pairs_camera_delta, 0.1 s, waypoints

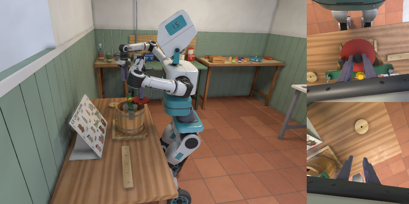R -249 -203 1637, -3 91 42, 45 -36 82, 34. L -90 -45 1373, -2 91 42, 20 42 -89, 29. Base. Camera 823, 4 -91 -42

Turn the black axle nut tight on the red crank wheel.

R: position x=+0 y=+0 z=-1 rotation rx=+0.0 ry=-0.6 rz=-0.2 | L: position x=-1 y=+1 z=+0 rotation rx=-0.8 ry=+43.4 rz=+20.2 grip=-29 | base forward=+0 left=+0 turn_left=+0.0
